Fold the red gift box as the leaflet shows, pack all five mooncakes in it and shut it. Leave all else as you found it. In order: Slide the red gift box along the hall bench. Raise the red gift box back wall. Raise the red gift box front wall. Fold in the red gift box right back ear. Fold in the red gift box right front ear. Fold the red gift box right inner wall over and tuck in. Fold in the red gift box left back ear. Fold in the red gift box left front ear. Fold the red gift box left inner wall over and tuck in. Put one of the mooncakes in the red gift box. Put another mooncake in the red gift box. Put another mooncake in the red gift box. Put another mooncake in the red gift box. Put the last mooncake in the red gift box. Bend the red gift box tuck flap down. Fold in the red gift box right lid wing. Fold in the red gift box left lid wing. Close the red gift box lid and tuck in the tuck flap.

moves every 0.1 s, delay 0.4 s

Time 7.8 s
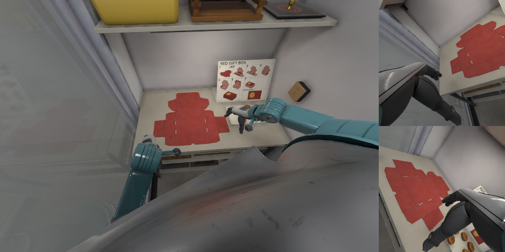C556 R559631345500600500453500588096t515488623i521606624m504606625e623566275 L465630305500600500547500412096t515512623i521394624m504394625e451610220 E473556

hold
Re497508495
Re492520487
Re487529482
Re483532481
Re480532481
Re477531483
Re475531485
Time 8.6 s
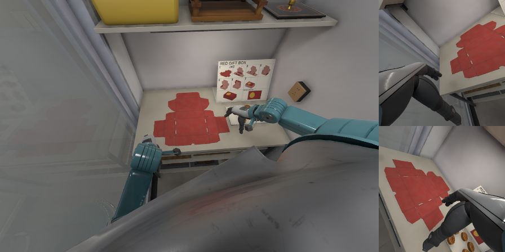C556 R559631345500600500453500588096t515488623i521606624m504606625e621570273 L465630305500600500547500412096t515512623i521394624m504394625e451610220 E473556

Re480523489
hold
hold
hold
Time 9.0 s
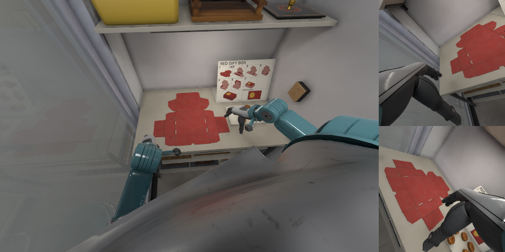C556 R559631345500600500453500588096t515488623i521606624m504606625e613584265 L465630305500600500547500412096t515512623i521394624m504394625e451610220 E473556

hold
Le488499505
Le478498509
hold
Le492499503
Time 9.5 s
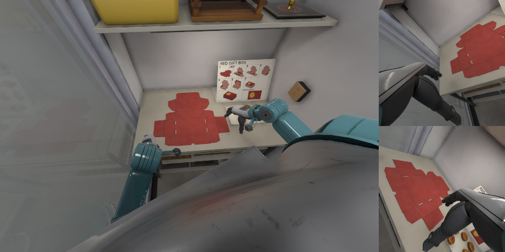C556 R559631345500600500453500588096t515488623i521606624m504606625e608589262 L465630305500600500547500412096t515512623i521394624m504394625e451610220 E473556

hold
hold
hold
hold
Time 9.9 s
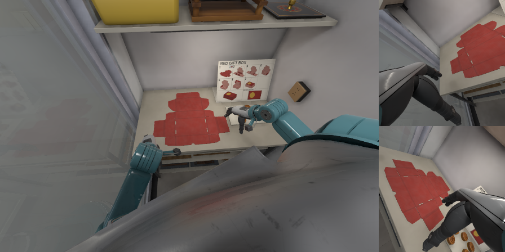C556 R559631345500600500453500588096t515488623i521606624m504606625e608589262 L465630305500600500547500412096t515512623i521394624m504394625e446609223 E473556

B495496496
B486487489
B475476481
B466468474
B461464469
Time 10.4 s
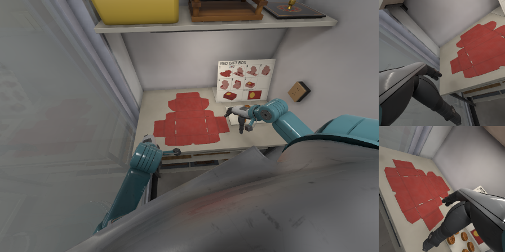C556 R559631345500600500453500588096t515488623i521606624m504606625e608589262 L465630305500600500547500412096t515512623i521394624m504394625e444609223 E473556

B460463468
B462465470
B468471475
B478480482
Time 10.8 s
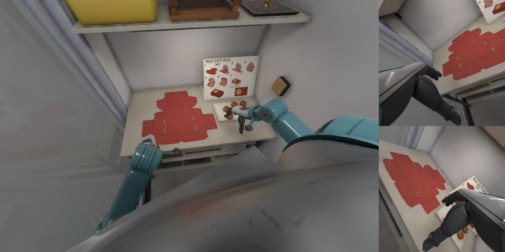C556 R559631345500600500453500588096t515488623i521606624m504606625e605589264 L465630305500600500547500411096t515512623i521394624m504394625e441609223 E473556

B489490491
hold
hold
hold
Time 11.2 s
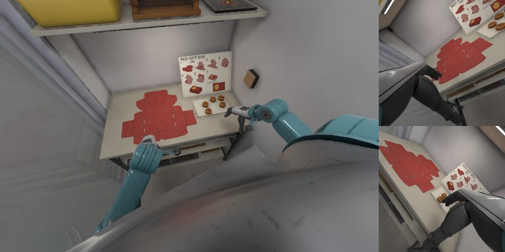C556 R558631345499600500453500588096t515488623i521606624m504606625e607589263 L464630305499600500547500412096t515512623i521394624m504394625e443609224 E472556

hold
hold
hold
hold
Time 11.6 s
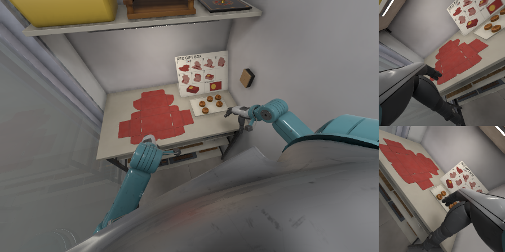C556 R559631345500600500453500588096t515488623i521606624m504606625e609589262 L465630305500600500547500412096t515512623i521394624m504394625e445609223 E473556

E503499
E521496
E551490
E579484
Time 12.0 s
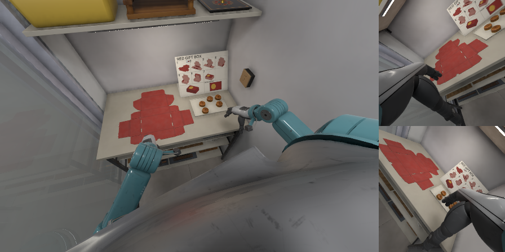C556 R559631345500600500453500588096t515488623i521606624m504606625e608589262 L465630305500600500547500412096t515512623i521394624m504394625e444609223 E473556

E592481
E584483
E556489
hold
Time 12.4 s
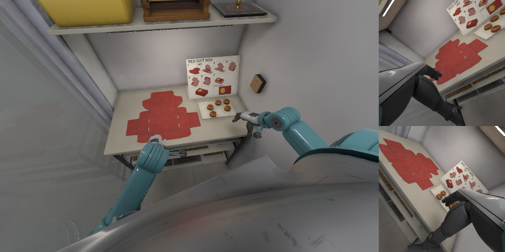C554 R573632336500600500465500594096t515488623i521606624m504606625e611590248 L474630309500600500535500406096t515512623i521394624m504394625e444610230 E480555

hold
hold
hold
hold
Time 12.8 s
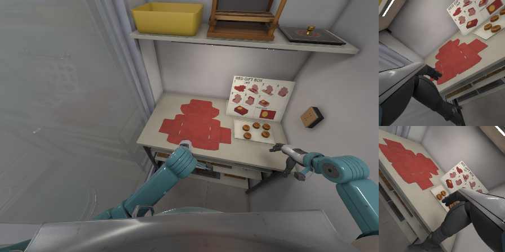C551 R603633307500600500497500600096t515488623i521606624m504606625e610591211 L501632313500600500503500400096t515512623i521394624m504394625e446611248 E499551

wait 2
Lt514491502i501494498m500497500
Lt545464498i502482491m500486497
Lt559434481i504473484m500477494
Lt542413461i504469477m500465485
Lt503417453i503480483m500470483
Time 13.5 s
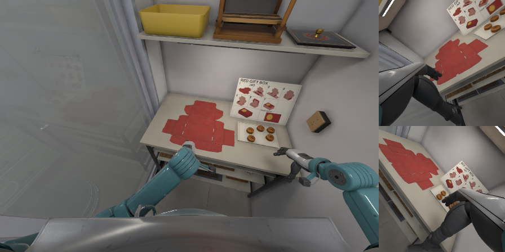C550 R604633305500600500499500600096t515488623i521606624m504606625e610591209 L502632313500600500501500400096t515512623i521394624m504394625e446611249 E500550

Lt480444467i502490490m500478484
Lm500489490
Li501497496
Lt494497499
